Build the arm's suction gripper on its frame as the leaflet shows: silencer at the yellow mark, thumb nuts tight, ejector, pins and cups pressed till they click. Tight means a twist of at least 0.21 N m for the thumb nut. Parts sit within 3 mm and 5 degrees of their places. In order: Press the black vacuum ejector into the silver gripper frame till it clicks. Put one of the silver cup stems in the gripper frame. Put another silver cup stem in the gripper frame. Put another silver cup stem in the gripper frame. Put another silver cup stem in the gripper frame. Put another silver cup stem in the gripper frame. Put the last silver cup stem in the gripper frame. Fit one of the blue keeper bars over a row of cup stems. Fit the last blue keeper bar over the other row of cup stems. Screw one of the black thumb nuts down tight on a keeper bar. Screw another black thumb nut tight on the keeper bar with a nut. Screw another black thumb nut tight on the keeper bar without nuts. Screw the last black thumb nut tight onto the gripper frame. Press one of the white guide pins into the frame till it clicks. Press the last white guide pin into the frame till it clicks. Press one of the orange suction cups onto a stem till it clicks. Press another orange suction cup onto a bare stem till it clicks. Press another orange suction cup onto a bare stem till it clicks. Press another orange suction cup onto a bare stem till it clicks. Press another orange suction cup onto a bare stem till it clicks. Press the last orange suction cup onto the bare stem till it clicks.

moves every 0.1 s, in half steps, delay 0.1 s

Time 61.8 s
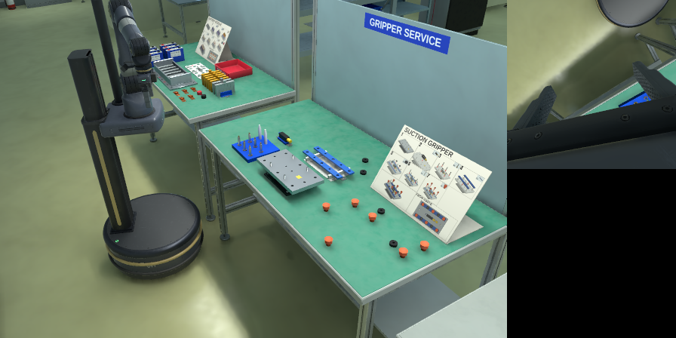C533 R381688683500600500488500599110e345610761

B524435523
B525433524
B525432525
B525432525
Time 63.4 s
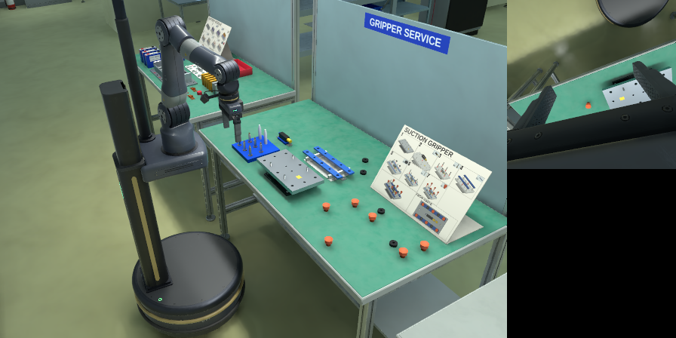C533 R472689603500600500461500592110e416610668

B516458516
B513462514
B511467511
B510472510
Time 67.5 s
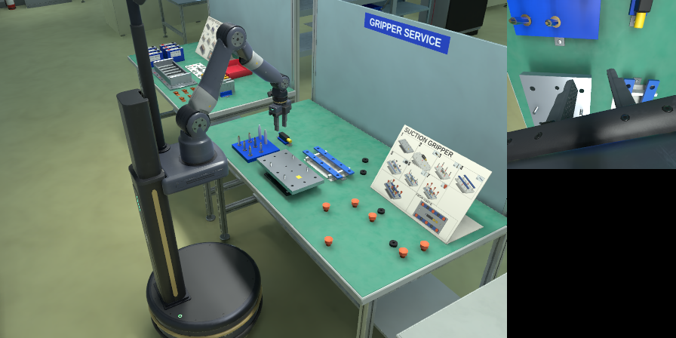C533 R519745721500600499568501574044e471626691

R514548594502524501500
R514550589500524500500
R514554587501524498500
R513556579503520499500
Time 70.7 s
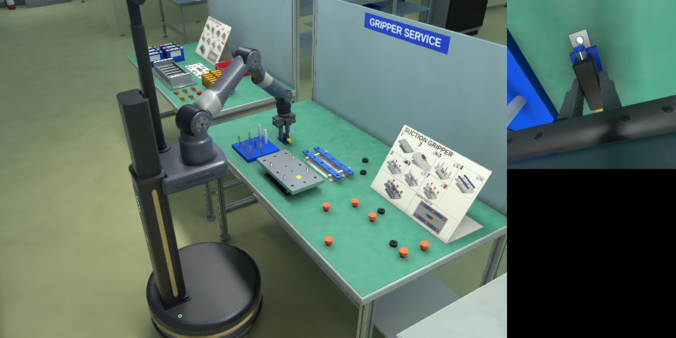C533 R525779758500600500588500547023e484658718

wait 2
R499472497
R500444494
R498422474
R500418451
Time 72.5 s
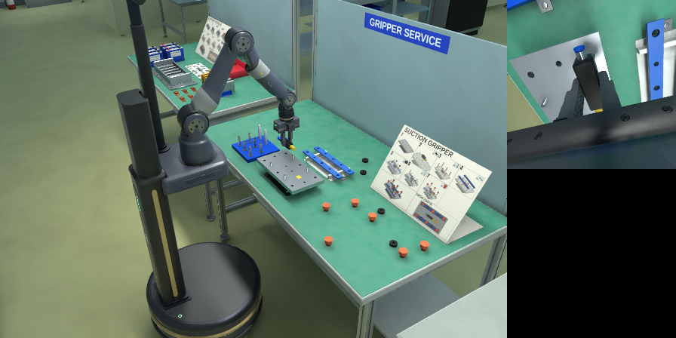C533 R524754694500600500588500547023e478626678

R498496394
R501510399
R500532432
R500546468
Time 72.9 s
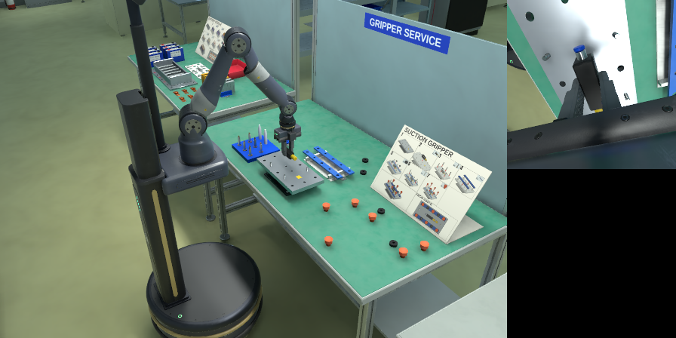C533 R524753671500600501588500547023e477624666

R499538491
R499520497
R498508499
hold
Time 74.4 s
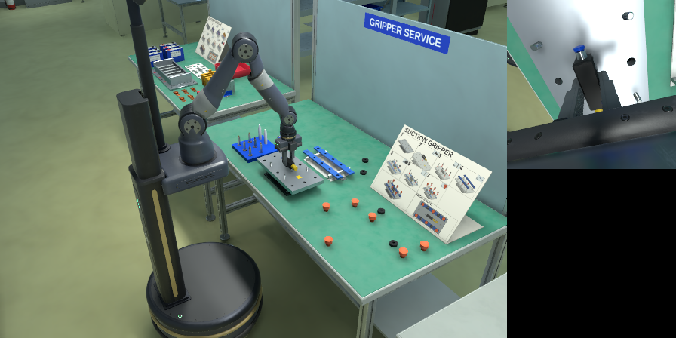C533 R524762667500600500588500547023e484628664

R501520503
R500516500
R500516500
R500516500
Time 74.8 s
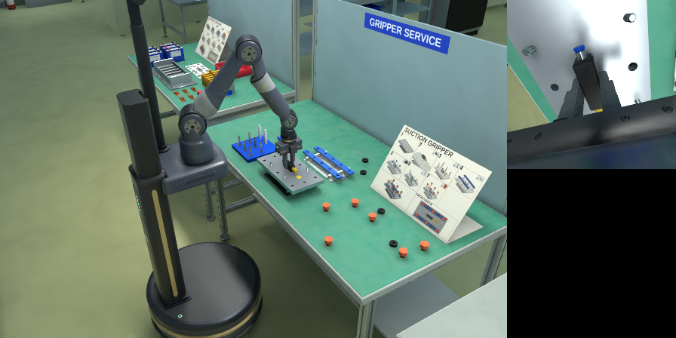C533 R524766667500600500588500547023e487631665

R500518500
R500522500
hold
R498518499
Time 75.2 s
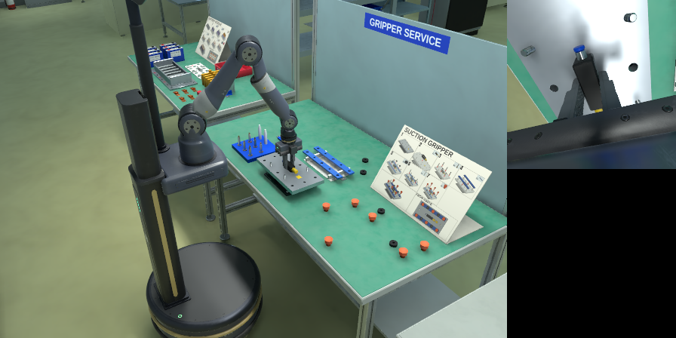C533 R524766667500600500588500547023e488632665

R498512499
R498504499
R498500499
R498494499
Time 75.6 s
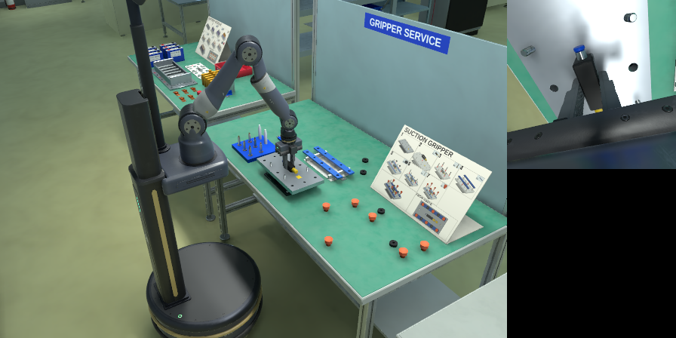C533 R524766667500600500588500547023e487632665

hold
hold
R500494500500500500513
hold
hold
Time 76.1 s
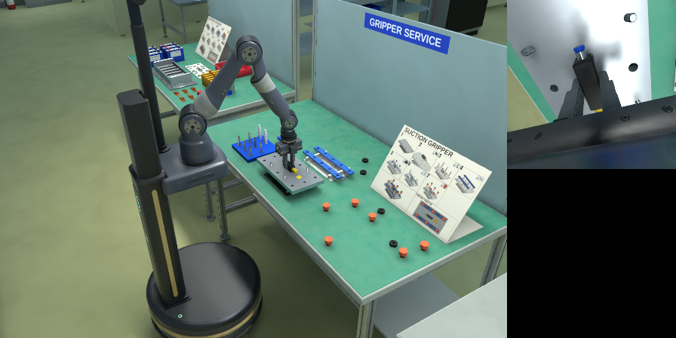C533 R524766667500600500588500547025e487631665

hold
R498500499
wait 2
R498468499500500500492
R495438502
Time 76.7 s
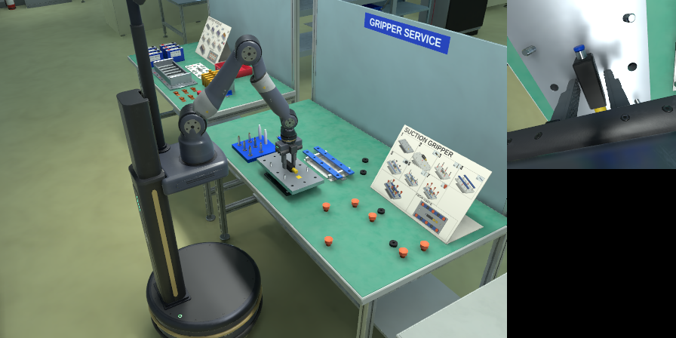C533 R524766668500600500588500547036e487631665

R478430520
R462440542
R448468560
R436500569
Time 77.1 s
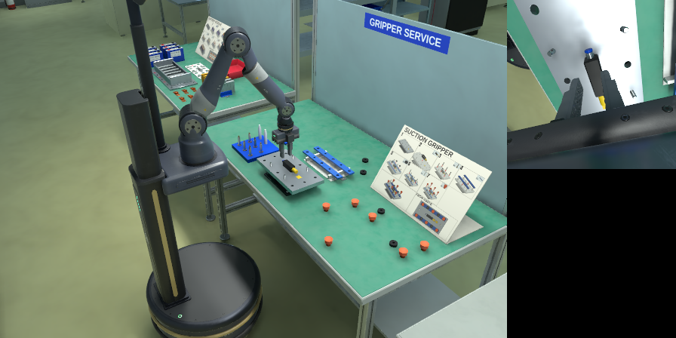C533 R522754671500600500588500547028e475622667

R432514576
R434516575
R432516576
R432516574
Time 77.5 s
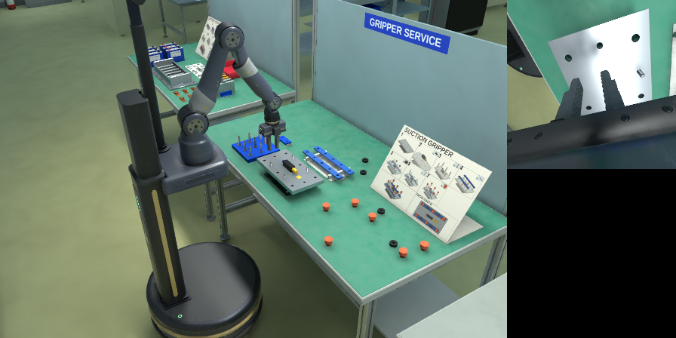C533 R508753686500600499588500547028e469620676

R435514573
R434514575
R434516575
R438518570
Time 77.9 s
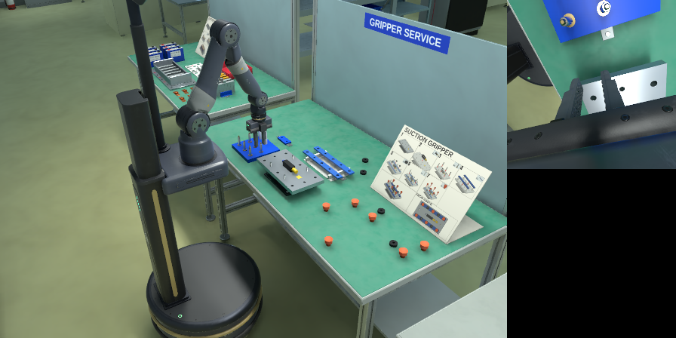C533 R494756703500600499588500547028e464620686

R453520551
R470520532
R486518516
R496514505
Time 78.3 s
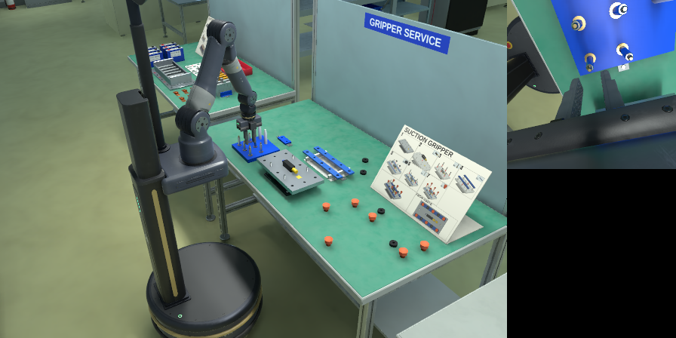C533 R482761716500600499588500547028e461623696

hold
hold
hold
hold
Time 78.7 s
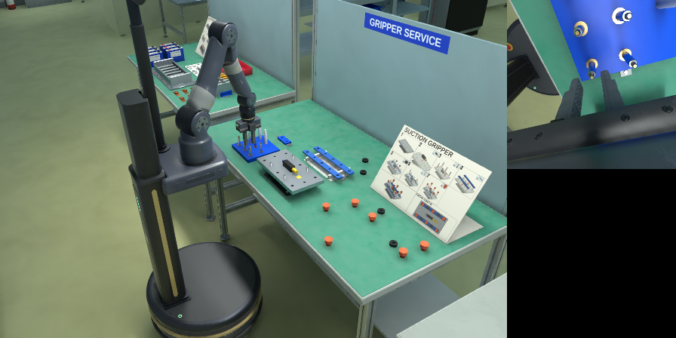C533 R481763718500600500588500547028e462624698

hold
R501500498
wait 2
R501498498
hold
R501504498
R500524500
R500544500
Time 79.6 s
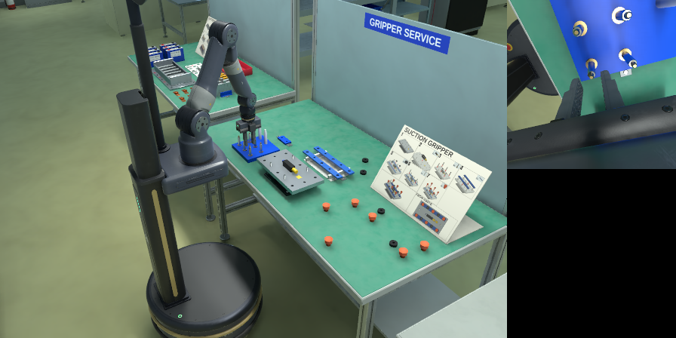C533 R481764718500600500588500547028e462624698

R500550500
R499544497
R499526497
hold
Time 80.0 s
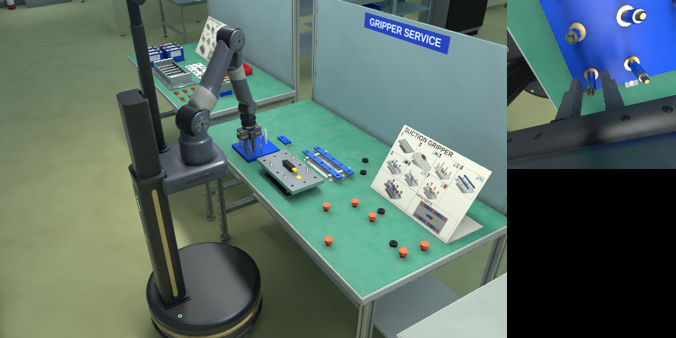C533 R481774718500600500588500547028e468632705

hold
hold
R499500497500500500472
hold
hold
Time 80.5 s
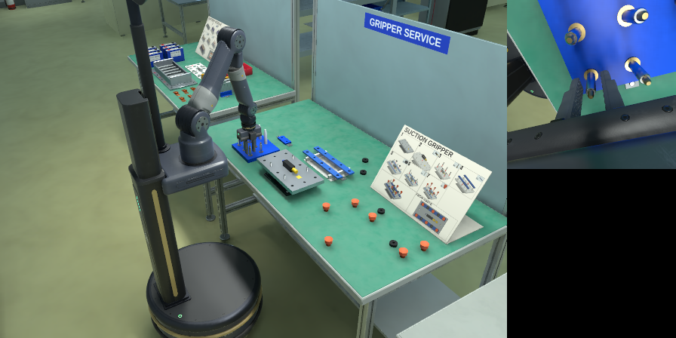C533 R481775718500600500588500547023e469633706

hold
R500498500
hold
hold
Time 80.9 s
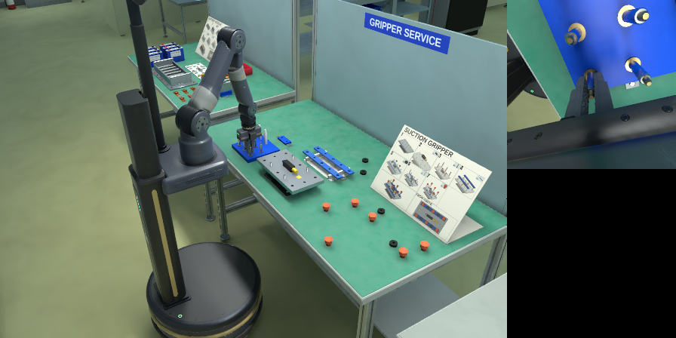C533 R481775718500600500588500547010e469633706

hold
R499478497
R502454494
R509434480
R519426464
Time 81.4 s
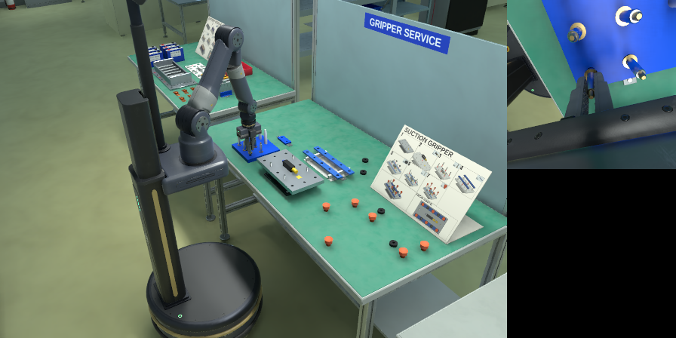C533 R481770718500600500588500547010e466629702

R530432443
R539448424
R544460416
R544472414
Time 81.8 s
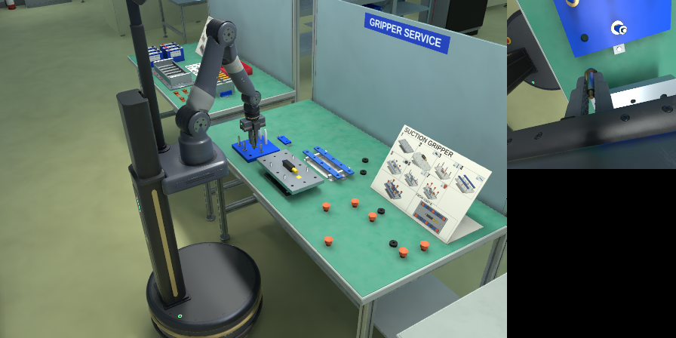C533 R486757708500600500588500547010e461619686

R548480411
R550484409
R548488411
R548492409
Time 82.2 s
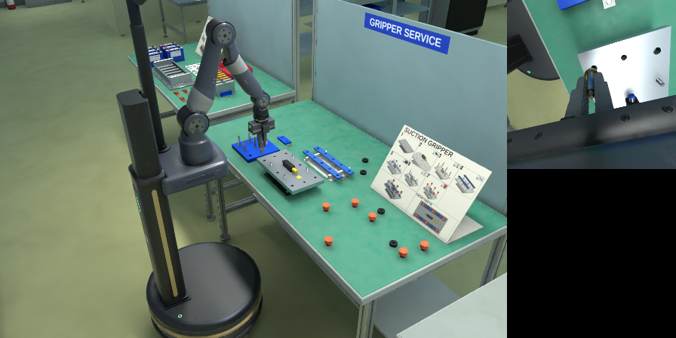C533 R497751687500600500588500547010e462616673

R550494409
R550496411
R551498407
R548500409
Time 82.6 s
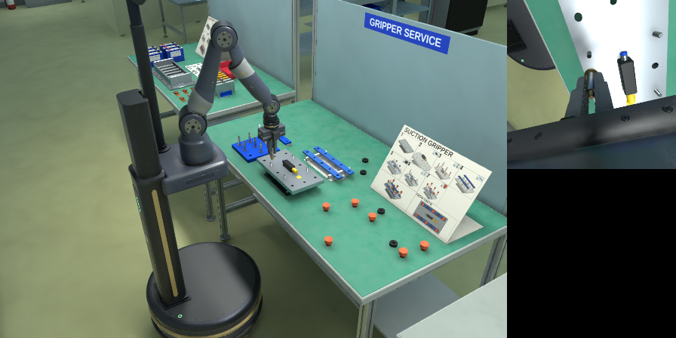C533 R508749667500600500588500547010e466617664

R549504407
R550508409
R550516411
R545524418
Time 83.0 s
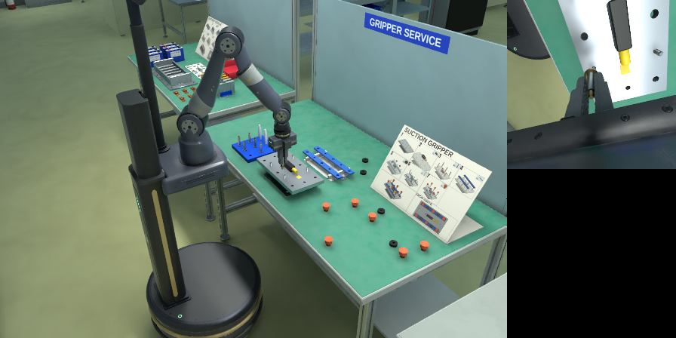C533 R518750647500600500588500547010e472620654

R531530441
R517532468
R509526486
R503518497
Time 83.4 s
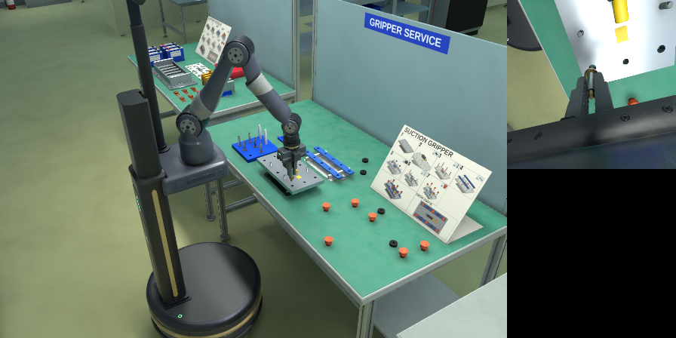C533 R525755635499600500588500547010e480627647

hold
hold
hold
hold
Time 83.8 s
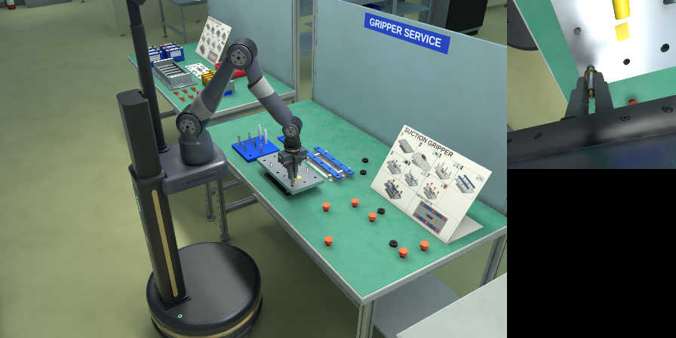C533 R526758634500600500588500547010e482628646

hold
R497500501
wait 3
R498504499
R498510499
R498514499
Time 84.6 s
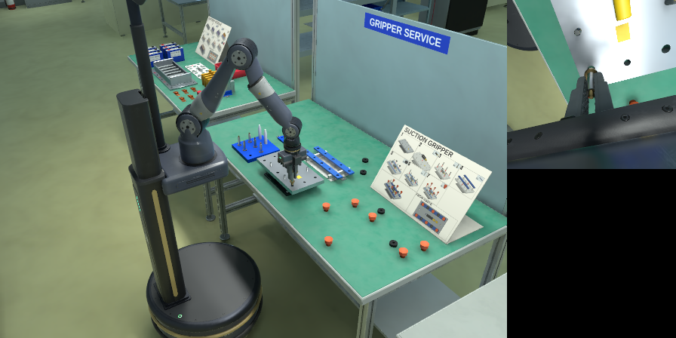C533 R526759634500600500588500547010e482628646

R498516499
R498518499
R500518500
R500512500
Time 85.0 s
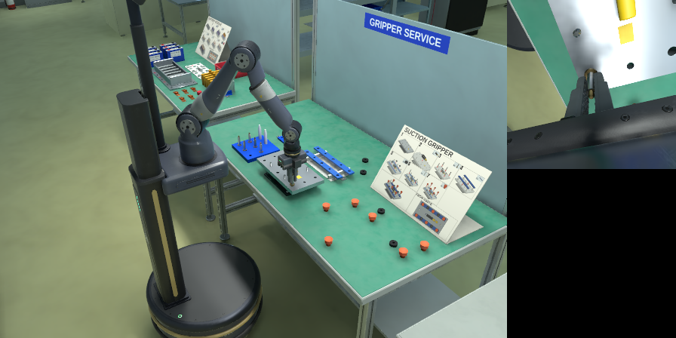C533 R526763634500600500588500547010e484630645

hold
hold
R497500501500500500517
hold
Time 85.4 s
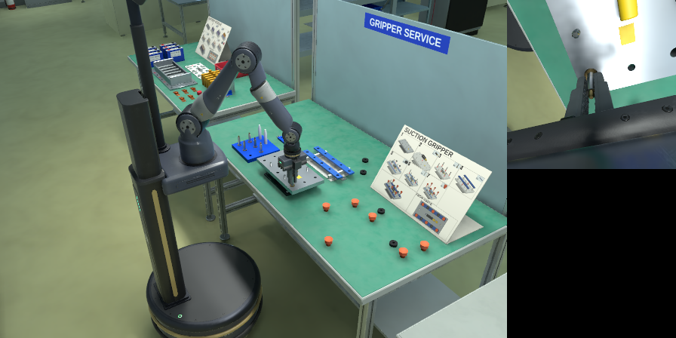C533 R526764634500600500588500547011e486631645

hold
hold
hold
hold
R499468504
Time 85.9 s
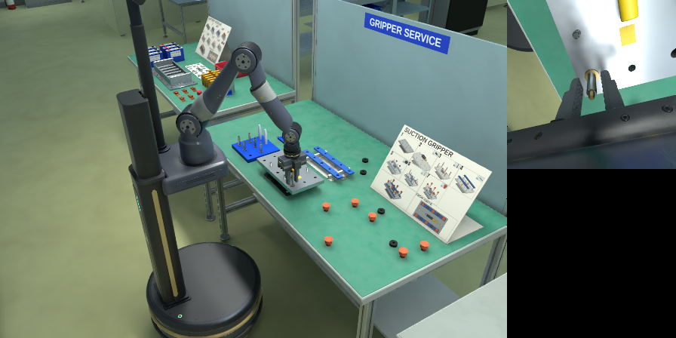C533 R526764634500600500588501547027e486631645

R496438511
R488422530
R481422549
R474436569
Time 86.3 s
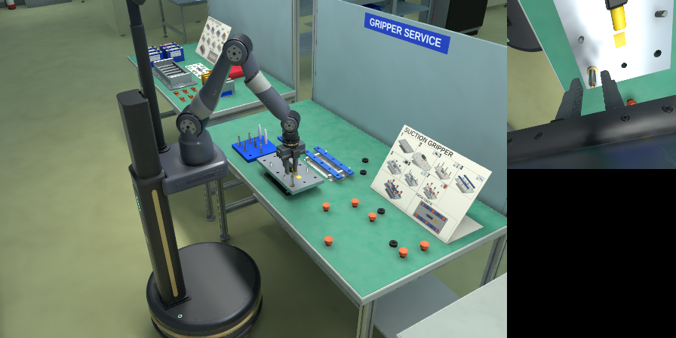C533 R525753637500600500588500547027e478625649

R468460582
R466480592
R465494596
R464504598
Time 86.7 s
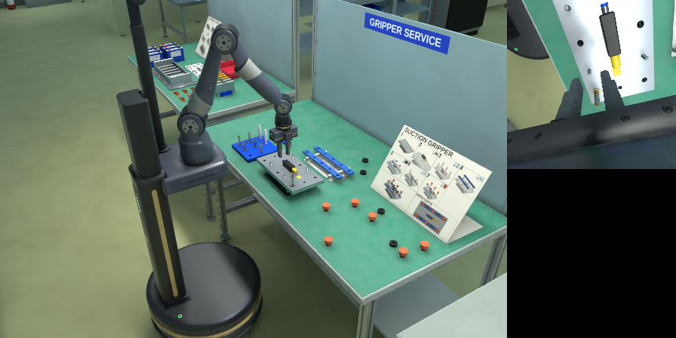C533 R518743657500600499588500547027e467617658

R465512596
R467518596
R468522595
R466526592
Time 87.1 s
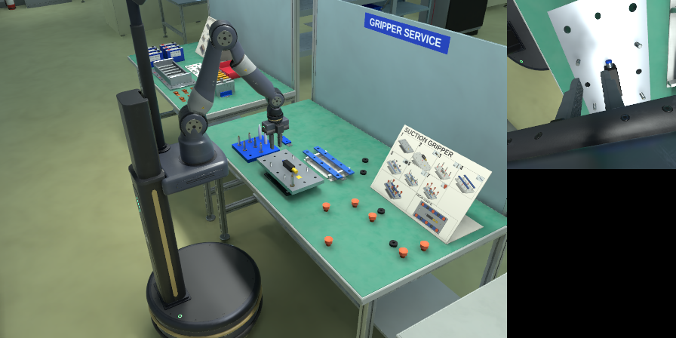C533 R510746679500600499588501547027e464617668

R466530592
R466532594
R468534593
R469538591
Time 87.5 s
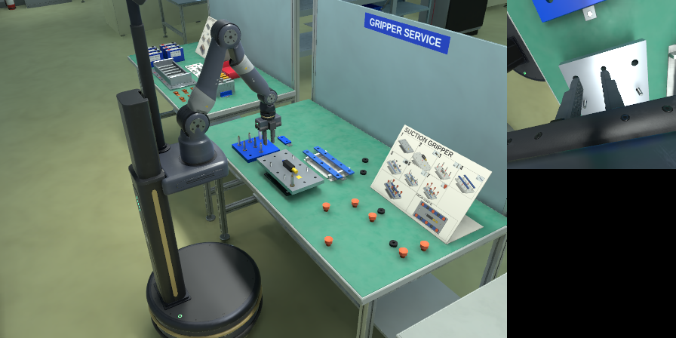C533 R503752699500600499588501547027e466619679

R470542587
R471550585
R473556578
R481560557
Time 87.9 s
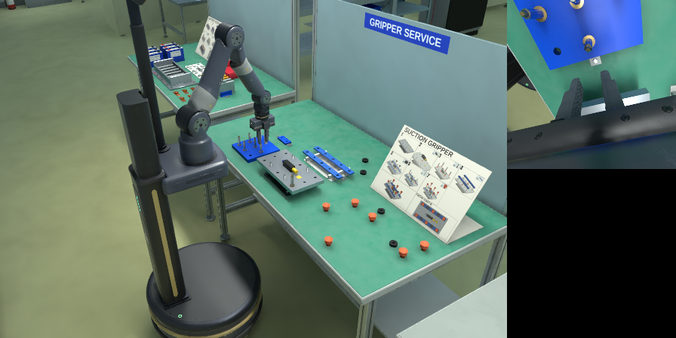C533 R496762718500600499588501547027e468626694

R488558536
R495544515
R499530504
R499514497
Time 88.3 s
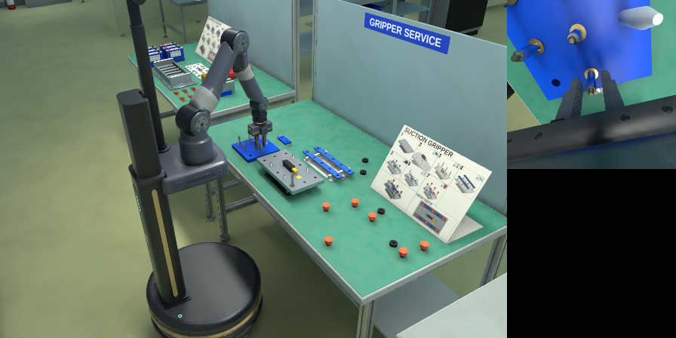C533 R494773725500600499588501547027e472635705

hold
R499500497
hold
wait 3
R501498496
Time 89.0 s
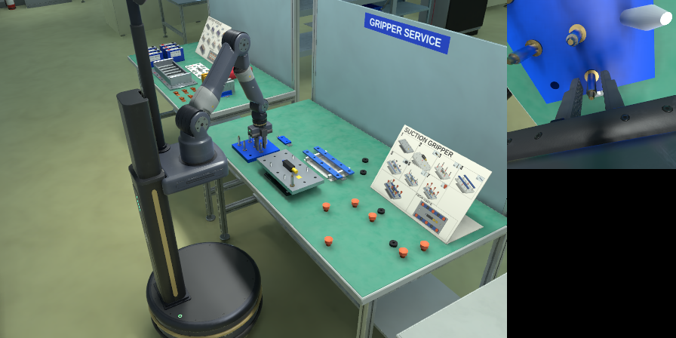C533 R494775725500600500588500547027e473636706

hold
hold
hold
R498498499500500500472
hold
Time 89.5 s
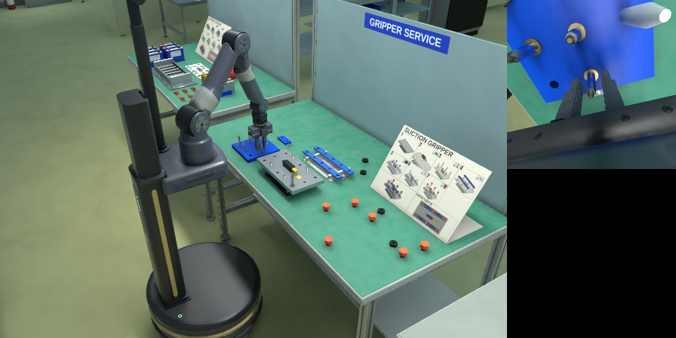C533 R494775725500600500588501547027e473636706

hold
R501500498
hold
hold
hold
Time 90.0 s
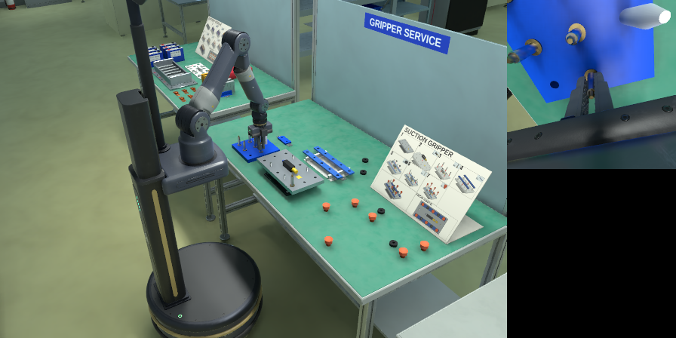C533 R494774725500600500588501547010e473636706

hold
R499478497
R502454494
R510434482
R524424466
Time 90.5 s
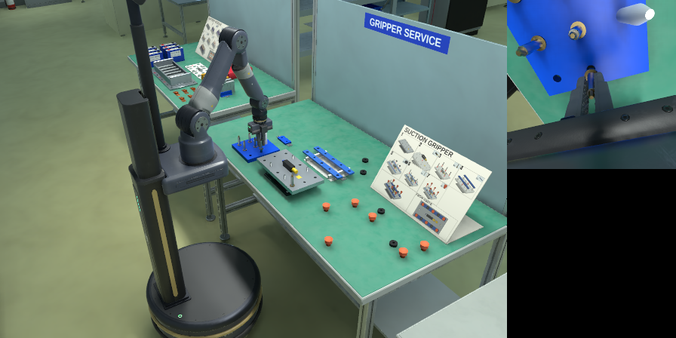C533 R495768724500600500588501547010e471632703

R538432445
R549446430
R556462424
R559472421
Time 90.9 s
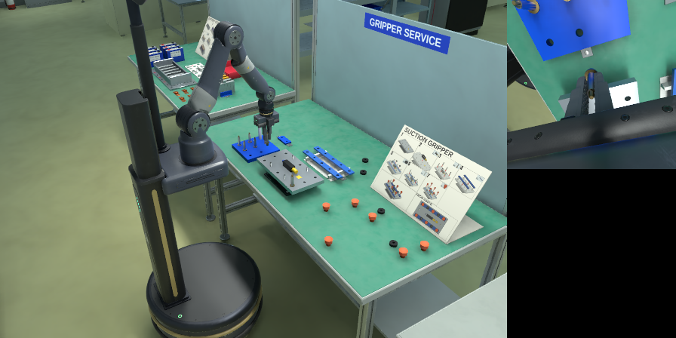C533 R502756714499600500588500547010e468623689

R560478419
R560484417
R563488416
R560492417
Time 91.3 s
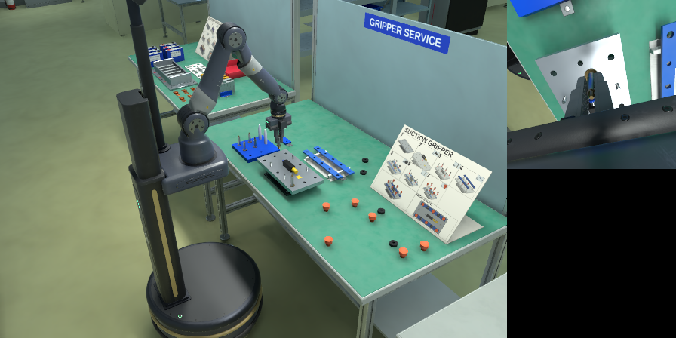C533 R517750694499600500588501547010e471622678

R560494417
R563494416
R563496416
R563500416
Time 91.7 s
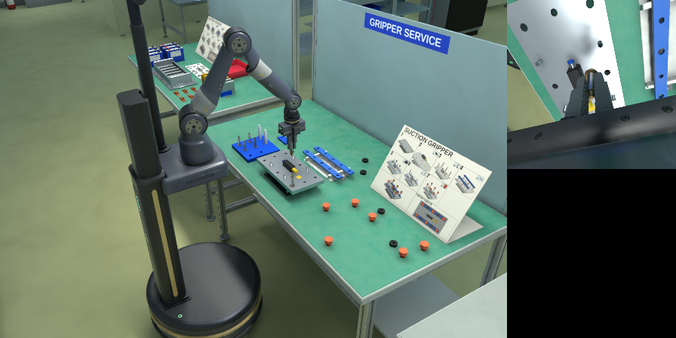C533 R530749676499600500588501547010e477624669

R560502417
R560506417
R559514421
R553522427
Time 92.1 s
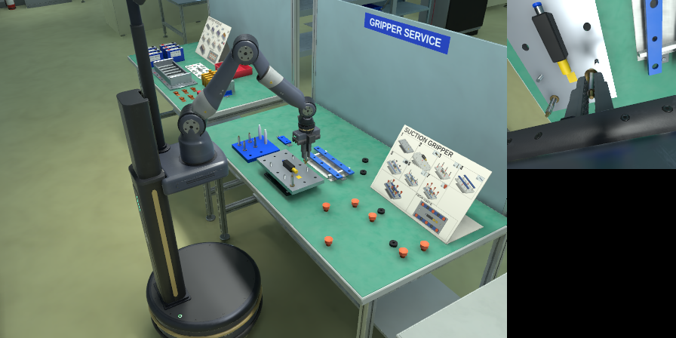C533 R544750657499600500588501547010e484629660

R540528446
R521532469
R509526486
R501514496
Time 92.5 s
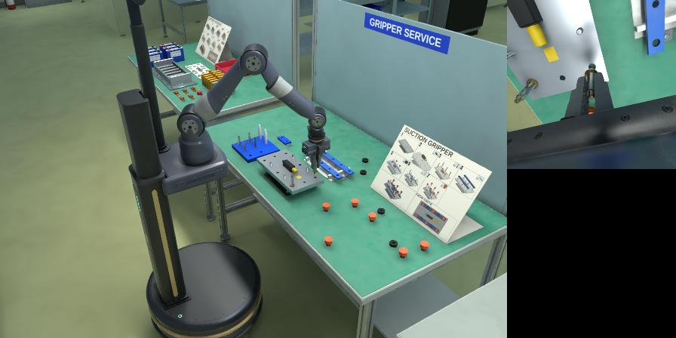C533 R551757647499600500588501547010e492636654

R500506500
R497500501
R497498501
hold
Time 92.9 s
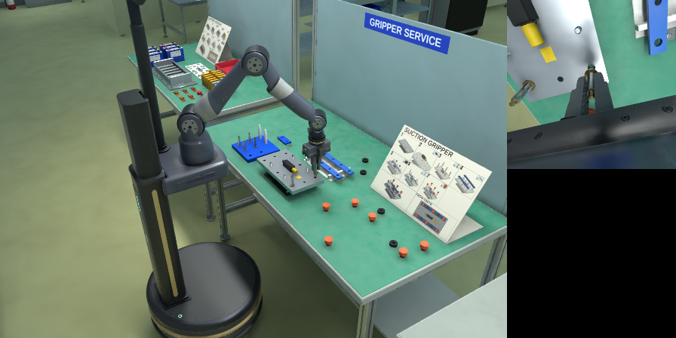C533 R551758647500600500588501547010e493638654

hold
hold
hold
R497498501
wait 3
R497504501
R497512501
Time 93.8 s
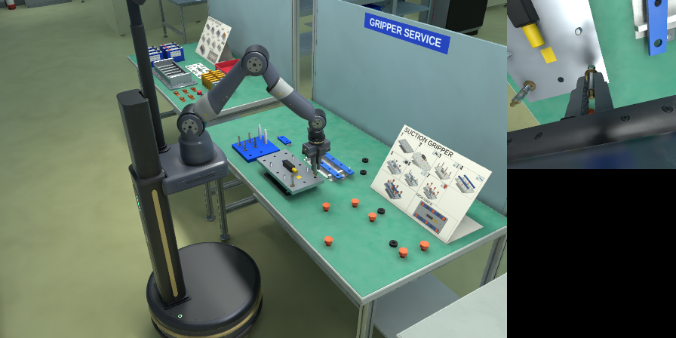C533 R551758647500600500588501547010e493638654

R497516501
R499516502
R500518500
R498518499
